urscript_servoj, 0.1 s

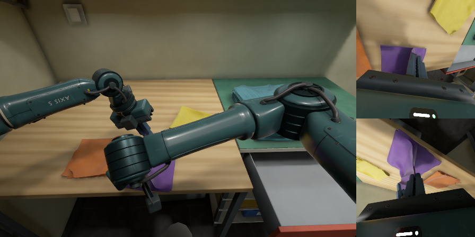R joints 86 0 -98 109 -129 88 -113, 390 103 899, 53 13 -84, -62 73 -28, 3. L joints 79 37 -83 91 -87 72 47, 510 96 893, 4 -38 -92, -8 -92 38, 3. Torso joints 356. Base. Head 0 40. Camera 114 0 1294, 77 0 -64, 0 -100 0
servoj([1.5001, 0.0081, -1.7035, 1.9052, -2.2540, 1.5410, -1.9682]) # right
rq_move(247) # right
servoj([1.3778, 0.6518, -1.4403, 1.5826, -1.5120, 1.2543, 0.8161]) # left
rq_move(248) # left
set_torso([0.356])
set_base([0.000, 0.000, 0.0000])
set_head([0.0007, 0.6976])

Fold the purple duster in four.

servoj([1.5030, -0.0022, -1.7169, 1.8982, -2.2553, 1.5218, -2.0040]) # right
rq_move(241) # right
servoj([1.3686, 0.6610, -1.4384, 1.5783, -1.5125, 1.2438, 0.8009]) # left
rq_move(242) # left
set_head([-0.0005, 0.6961])
